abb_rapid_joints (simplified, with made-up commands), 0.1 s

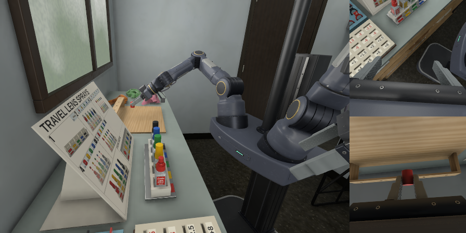R joints 86 50 77 116 51 -42 74, 513 -443 103, 75 -23 -63, 29 96 0, 23. L joints 49 -3 8 106 21 74 -112, 336 351 234, 27 -52 -81, -89 -46 0, 110. Torso joints 529. Base. Camera 678 508 410, -38 -85 -37, -92 39 6
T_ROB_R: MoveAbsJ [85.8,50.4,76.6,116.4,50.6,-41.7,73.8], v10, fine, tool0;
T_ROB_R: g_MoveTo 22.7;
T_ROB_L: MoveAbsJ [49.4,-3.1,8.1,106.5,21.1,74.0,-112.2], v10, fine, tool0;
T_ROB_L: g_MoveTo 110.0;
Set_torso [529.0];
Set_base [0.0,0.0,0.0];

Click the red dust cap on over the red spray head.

T_ROB_R: MoveAbsJ [82.2,47.5,77.2,120.1,55.6,-35.6,67.7], v500, fine, tool0;
T_ROB_R: g_MoveTo 14.0;
T_ROB_L: MoveAbsJ [49.4,-3.2,8.1,106.4,21.1,74.2,-112.1], v10, fine, tool0;
Set_torso [527.8];
Set_base [0.1,-0.1,0.0];
